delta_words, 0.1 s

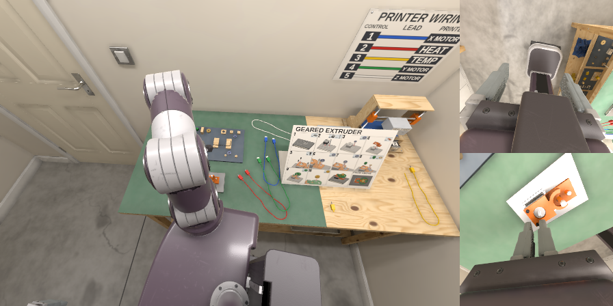R -138 767 350, 0 100 0, 88 1 -47, 13. L -465 638 -131, 0 100 0, 18 0 98, 94. Base. Head -79 58. Camera 1710, 0 85 53, 100 0 0

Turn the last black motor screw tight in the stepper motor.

R down 5 near 1 ccw 14 L right 0 B500500500
